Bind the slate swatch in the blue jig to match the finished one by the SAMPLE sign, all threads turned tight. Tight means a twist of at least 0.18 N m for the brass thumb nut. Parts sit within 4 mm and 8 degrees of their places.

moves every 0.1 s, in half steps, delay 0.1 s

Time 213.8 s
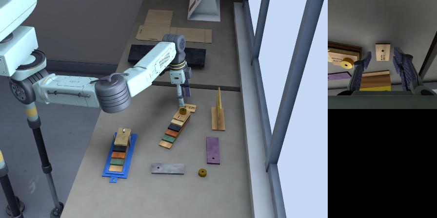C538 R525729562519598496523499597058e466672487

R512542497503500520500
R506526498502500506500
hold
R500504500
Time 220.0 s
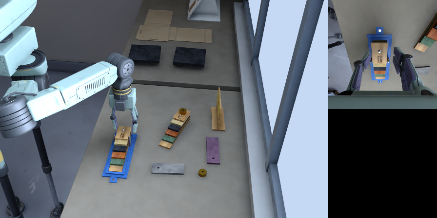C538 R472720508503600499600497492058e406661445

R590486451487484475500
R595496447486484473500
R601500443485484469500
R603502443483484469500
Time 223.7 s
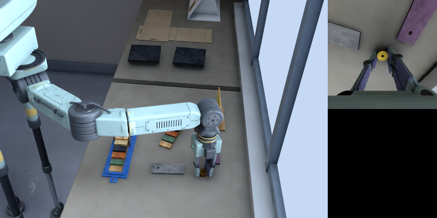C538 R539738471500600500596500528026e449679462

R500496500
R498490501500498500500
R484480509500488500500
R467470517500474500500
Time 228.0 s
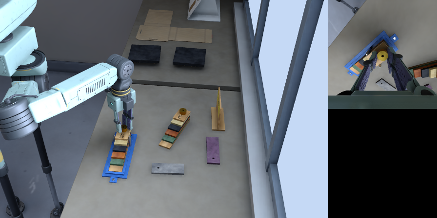C538 R469723510500600500579500561026e407663444

R501502502500626500500e499502498
R502502501500626500500e502502499
R502502499500626500500e502504499
R502502499500628500500e500502500
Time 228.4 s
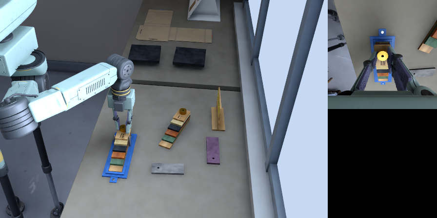C538 R469723510500600500598500478026e407662444

R502502499500630500500e501508498
R502502499500628500500e499494502
R502502499500626500500e502502499
R502502499500626500500e498496501
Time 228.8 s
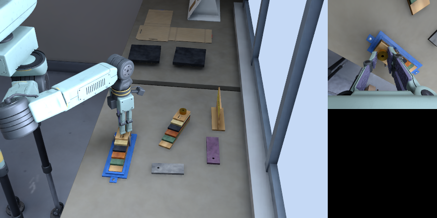C538 R469723510500600500543500410026e407662444

R502502499500626500500e502504499
R500502500500626500500e502504499
R500502500500626500500e502502499
R499502498500628500500e501508498
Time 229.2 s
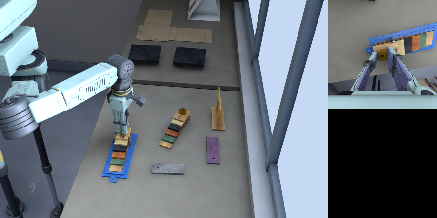C538 R469723510500600500458500409026e407662444

R499502498500628500500e501500502
R499502498500628500500e502506499
R499502498500628500500e497490503
R499502498500628500500
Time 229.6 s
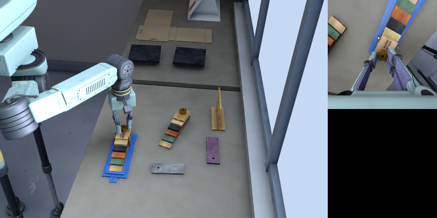C538 R469723510500600500403500476026e407663444

R499502498500620500500
R500502500500578500500
hold
hold
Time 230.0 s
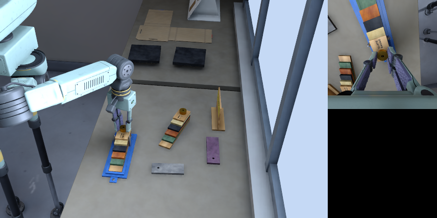C538 R469723510500600500409500540026e405655447

R500502500500500500500
hold
R500502500500500500510
R500502500500498500508
hold
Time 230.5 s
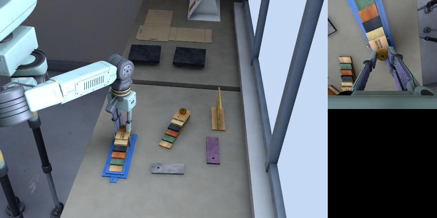C538 R469724510500600500410500543030e405654447

hold
R500500500500492500500
R500500500500450500500
R500500500500406500500e514550482
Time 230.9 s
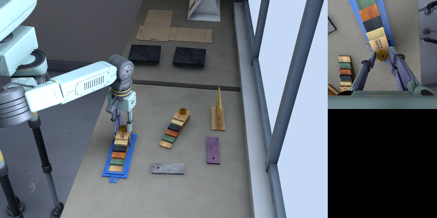C538 R469724510500600500407500538034e405655447

R500500500500380500500
R500500500500374500500
R500500500500372500500
R501500502500374500500e522558490
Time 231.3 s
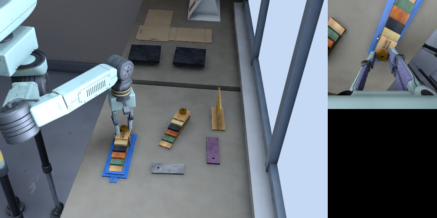C538 R469724510500600500410500457034e408665443

R500500500500372500500
R500500500500374500500
R500500500498374501500e508514498
R500502500498374501500e506504500
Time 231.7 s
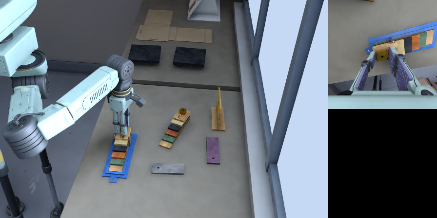C538 R469724510500600501476501403034e411677441

R500500500500372500500e496490499
R500500500502376499500e498504499
R500500500500372500500e496492499
R498500501500370500500e502506499
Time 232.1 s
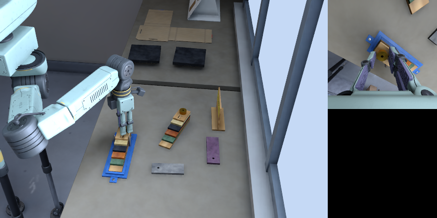C538 R469724510500600500551500414034e412676442

R500500500500374500500e496492499
R500500500500372500500
R500500500500374500500e498498499
R500500500500372500500e500502500
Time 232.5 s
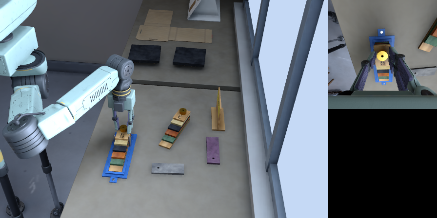C538 R469724510500600500600500497034e412676442

R499500498500372500500e496490501
R500500500500374500500e502504499
R500500500500374500500e498494501
R500500500500372500500e500502500
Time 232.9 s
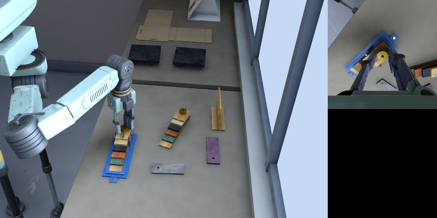C538 R469724510500600500564500576034e412676441

R500500500500374500500e500502500
R500500500500374500500e502506499
R500500500500376500500
R500500500500380500500e512530499
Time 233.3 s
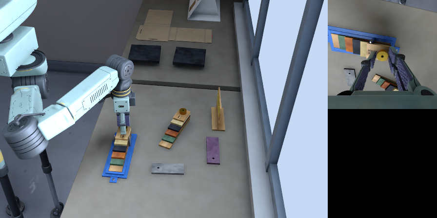C538 R469724510500600500482500598034e412677441

R500502500500422500500
R500500500500466500500
hold
hold
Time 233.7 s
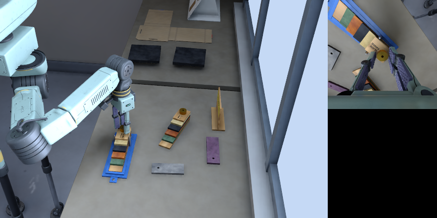C538 R469724510500600500439500580034e413681441

R500500500500550500482
R500500500500600500500
R500500500500624500500
R500500500500628500500
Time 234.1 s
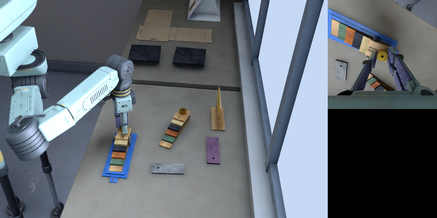C538 R469724510500600500478500598027e412678441

R500500500500628500500
R500500500500628500500e482444511
R500500500500628500500
R500500500500626500500e488462509
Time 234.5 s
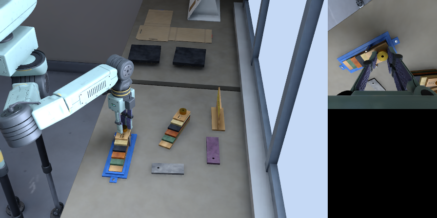C538 R469724510500600500562500578026e409668443

R502500499500628500500e493478506
R502500499500628500500e500500500
R500500500500628500500e500500500
R500500500500628500500e501506498
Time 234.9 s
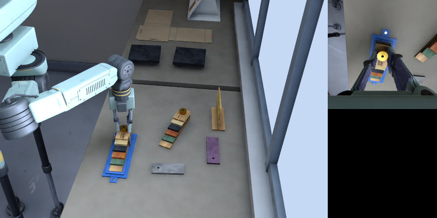C538 R469724510500600500599500512026e407662444

R500500500500628500500e502504499
R500500500500626500500e500502500
R500500500500628500500e498496501
R500500500500628500500e499494502
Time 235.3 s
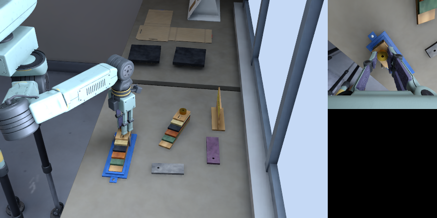C538 R469724510500600500563500423026e407663444

R500500500500628500500e502502499
R500500500500626500500e498496501
R500500500500628500500e501506498
R500500500500626500500e499494502
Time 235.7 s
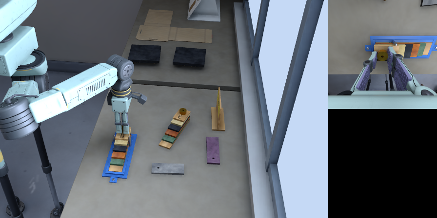C538 R469724510500600500479500402026e407662444

R500500500500628500500e500500500
R498500501500626500500e498496501
R498500501500626500500e500500500
R500500500500630500500
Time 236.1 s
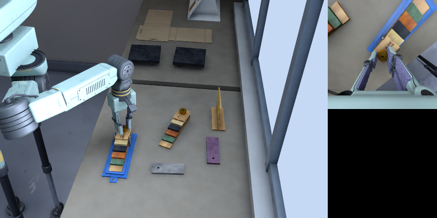C538 R469724510500600500411500455026e407662444

R500500500500626500500e495486504
R500500500500620500500e497490503
R500500500500578500500
R500500500500532500500
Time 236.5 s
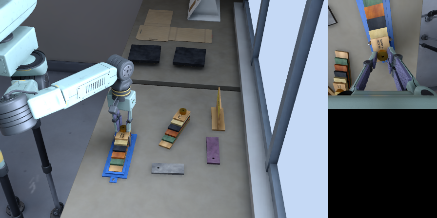C538 R469724510500600500407500536026e406660445

hold
hold
R500500500500500500510
R500500500500500500508
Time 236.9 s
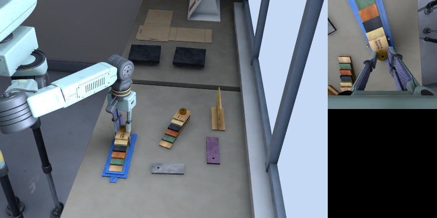C538 R469724510500600500409500542026e406659446

hold
hold
R500500500500492500500
R500500500500450500500
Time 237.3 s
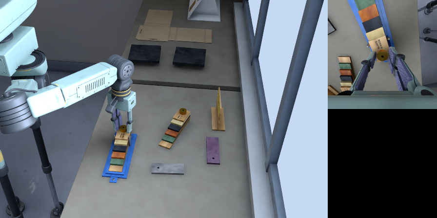C538 R469724510500600500409500542034e406659446

R500500500500404500500
R500500500500378500500e518560483
R500500500500376500500
R500500500500374500500
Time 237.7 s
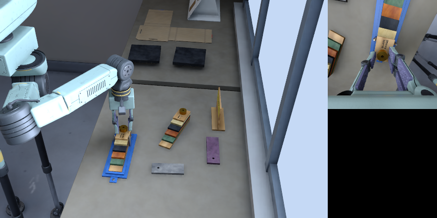C538 R469724510500600500403500477034e408666443

R500502500500374500500
R500500500500372500500
R500500500498374501500e510518499
R500500500498374501500e506506500
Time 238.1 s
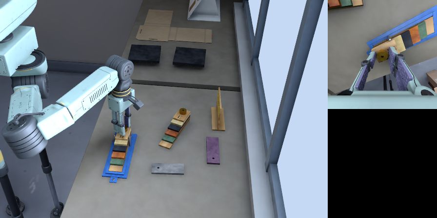C538 R469724510500600500456500410034e411676441

R500500500500372500500e498494501
R500500500500374500500e500502500
R500500500500372500500e496490501
R500500500500372500500
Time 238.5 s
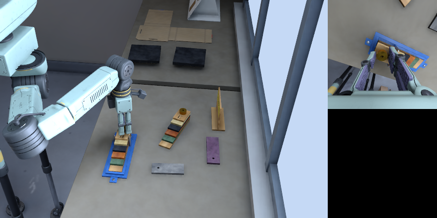C538 R469724510500600500531500405034e412677442

R500500500500372500500e498496501
R500500500500374500500e502506499
R500500500500374500500e496490501
R500500500500374500500e500502500
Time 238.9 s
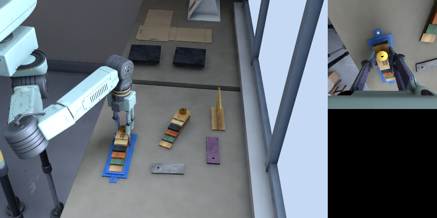C538 R469724510500600500597500477034e412677442

R500500500500374500500e496490501
R500500500500372500500e502504499
R500500500500374500500e500500500
R500500500500374500500e502506499
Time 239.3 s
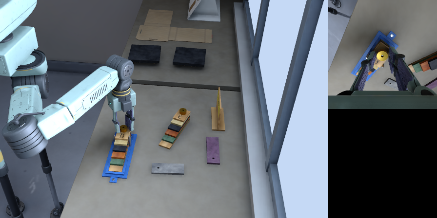C538 R469724510500600500580500561034e412676442

R500500500500374500500e498496501
R500500500500372500500e500500500
R500500500500374500500
R500500500500372500500
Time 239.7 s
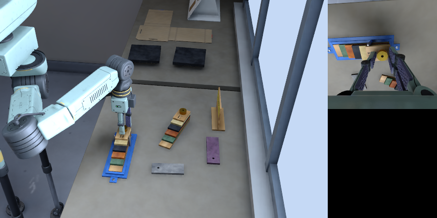C538 R469724510500600500503500600034e412677441

R500500500500380500500
R500500500498422501500
R500500500498470501500
R500500500500494500500
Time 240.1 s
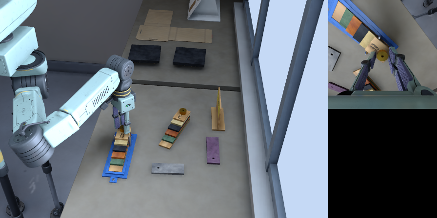C538 R469724510500600500441500581034e415684441

hold
hold
R500500500500550500482
R500500500500600500500e484456500
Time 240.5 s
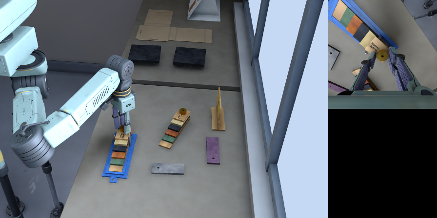C538 R469724510500600500439500579034e415685441

R500500500500626500500
R500500500500626500500
R500500500500628500500
R500500500500626500500
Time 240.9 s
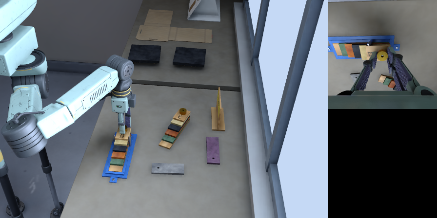C538 R469724510500600500524500597026e411676442

R500500500500624500500
R500500500500628500500e481442514
R500500500500628500500e484456511
R500500500500624500500e493480506
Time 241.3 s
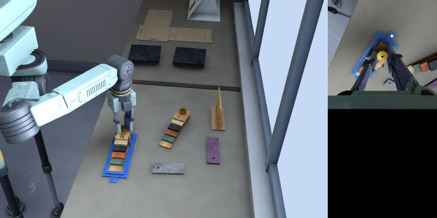C538 R469724510500600500590500544026e408665443

R500500500500626500500e502502499
R500500500500628500500e500498500
R500500500500626500500e502504499
R500500500500628500500e497492503
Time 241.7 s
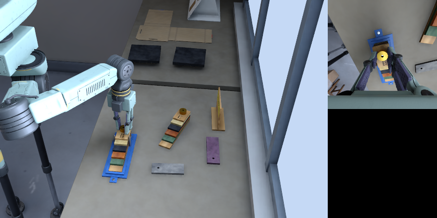C538 R469724510500600500591500458026e407663444

R500500500500626500500e500500500
R500500500500626500500e500498500
R500500500500626500500e502502499
R500500500500628500500e502504499
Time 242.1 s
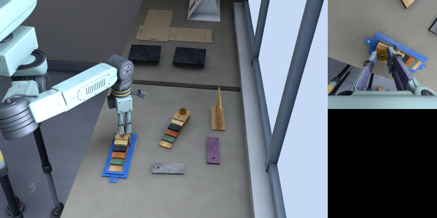C538 R469724510500600500524500403026e407662444

R500500500500626500500e500500500
R500500500500626500500e501506498
R500500500500626500500e496494499
R500500500500626500500e500500500
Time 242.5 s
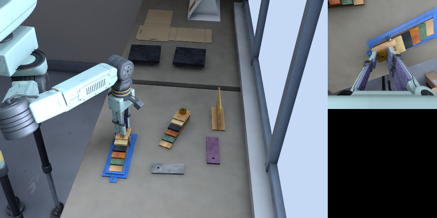C538 R469724510500600500440500420026e407663444

R500500500500628500500e496492501
R500500500500626500500e499504498
R500500500500628500500e495486504
R500500500500620500500
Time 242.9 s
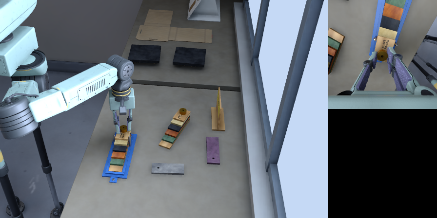C538 R469724510500600500400500497026e407662444

R500500500500576500500
R500500500500532500500
hold
hold
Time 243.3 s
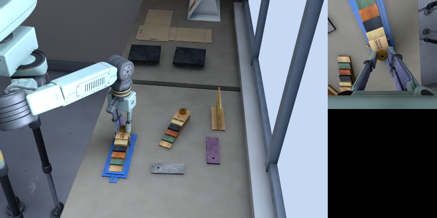C538 R469724510500600500409500541026e405657446

R500500500500500500510
R500500500500500500508
hold
hold
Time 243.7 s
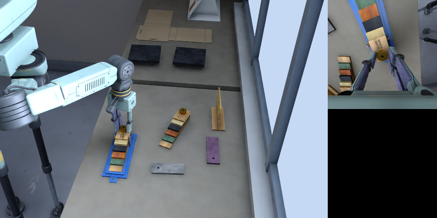C538 R469724510500600500409500541034e405657446

R500500500500490500500
R500500500500450500500
R500500500500406500500e514550482
R500500500500378500500
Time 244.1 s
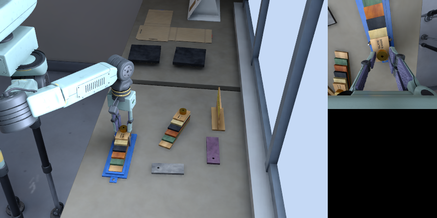C538 R469724510500600500402500520034e406658446

R500502500500374500500
R500500500500374500500
R500500500500372500500
R502500499500376500500e521554494
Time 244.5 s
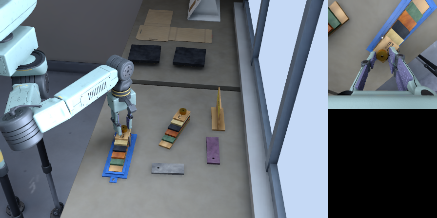C538 R469724510500600500423500437034e409670442

R501502502500374500500e514534496
R500502500500372500500e504512499
R499500498500372500500e496490501
R500500500500374500500e500498500
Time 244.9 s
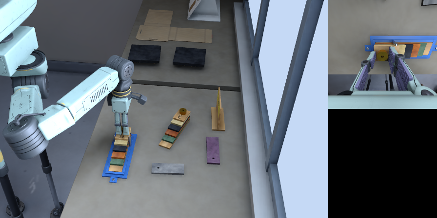C538 R469724510500600500490500401034e412677441

R500500500500374500500e504510499
R500500500500374500500e499504498
R500500500500372500500e500500500
R500500500500374500500e498494501
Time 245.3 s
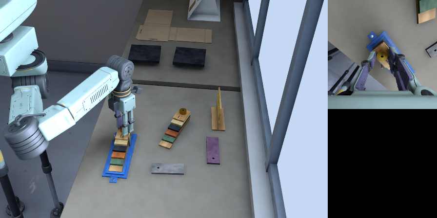C538 R469724510500600500578500438034e412677441

R500500500500374500500e500500500
R500500500500372500500e496494499
R500500500500372500500
R500500500500374500500e498496501
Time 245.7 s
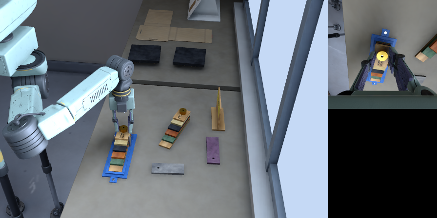C538 R469724510500600500598500521034e412677442

R500500500500372500500e500500500
R500498500500372500500e496488501
R500500500500372500500e504508501
R500500500500376500500e500500500
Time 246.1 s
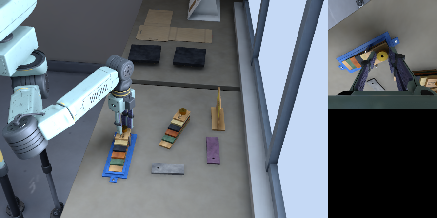C538 R469724510500600500544500590034e412677441

R500500500500374500500e502506499
R500500500500372500500
R500500500500380500500
R500500500500422500500
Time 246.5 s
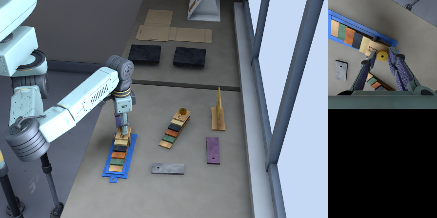C538 R469724510500600500469500595034e412679441

hold
hold
R500500500500500500500
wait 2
R500500500500550500482
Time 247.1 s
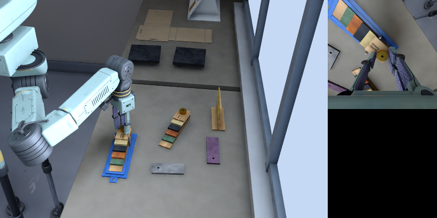C538 R469724510500600500438500579034e414683441

R500502500500600500500e486456504
R500500500500626500500
R500500500500626500500
R500500500500626500500
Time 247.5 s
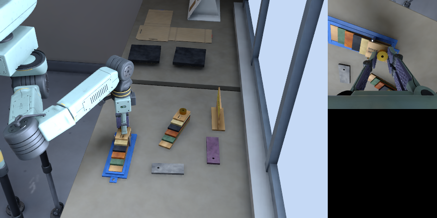C538 R469724510500600500488500599026e412676441

R500500500500628500500
R500500500500628500500e481440514
R500500500500628500500e485450512
R500500500500626500500e493478506
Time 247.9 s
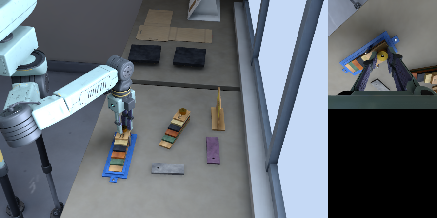C538 R469724510500600500570500571026e408666443

R500500500500628500500e497490503
R500500500500626500500e501498502
R500500500500626500500e502504499
R502500499500624500500e500498500
